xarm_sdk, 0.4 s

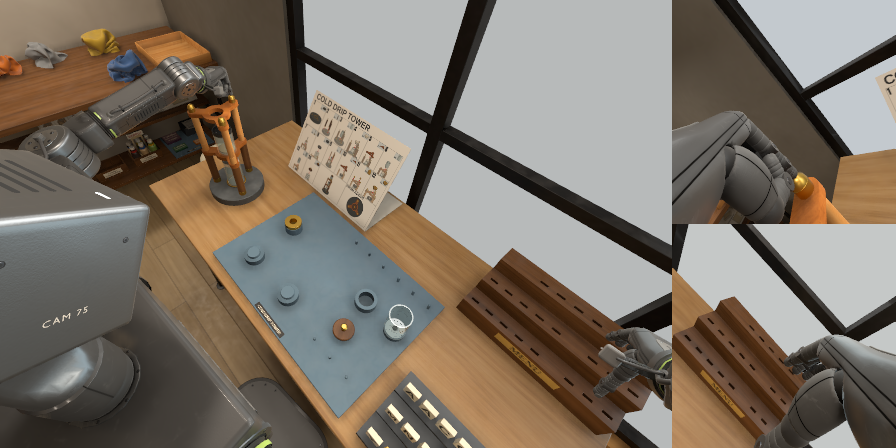R 517 -444 334, 0 0 -100, 100 0 0, 81, tips 13 -10 103, 18 89 104, 3 90 105, -11 90 102, -24 88 86. L 598 589 334, 40 13 -91, -79 -46 -41, 0, tips 18 -37 68, 14 -43 105, 5 -37 63, -9 -34 56, -19 -33 50. Base. Camera 142 -205 820, 48 39 -78, 66 -75 3
right.set_servo_cartesian([516.9, -444.1, 334.4, -179.9, -0.1, 90.0])
right.set_gripper_position(850)
right.move_thumb(12.6, -10.4, 103.3)
right.move_index(17.7, 89.0, 104.3)
right.move_middle(3.3, 89.6, 105.3)
right.move_ring(-10.5, 89.9, 102.2)
right.move_little(-23.7, 87.8, 85.8)
left.set_servo_cartesian([597.6, 589.1, 333.7, -155.8, -4.9, -61.6])
left.set_gripper_position(0)
left.move_thumb(17.9, -37.3, 67.8)
left.move_index(14.0, -42.8, 105.4)
left.move_middle(5.1, -36.8, 62.8)
left.move_ring(-8.6, -33.5, 55.8)
left.move_little(-19.0, -32.8, 49.9)
base.move(0.0, 0.0, 0.0)

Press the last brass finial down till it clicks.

right.set_servo_cartesian([518.8, -441.8, 335.0, -179.8, 0.0, 90.0])
left.set_servo_cartesian([600.0, 592.1, 330.7, -156.4, -5.0, -61.6])
left.move_thumb(18.7, -38.1, 68.6)
left.move_index(14.9, -37.5, 103.5)
left.move_middle(5.0, -36.4, 62.9)
left.move_ring(-8.4, -33.4, 56.2)
left.move_little(-19.0, -32.9, 49.9)
base.move(0.0, -0.1, 0.0)
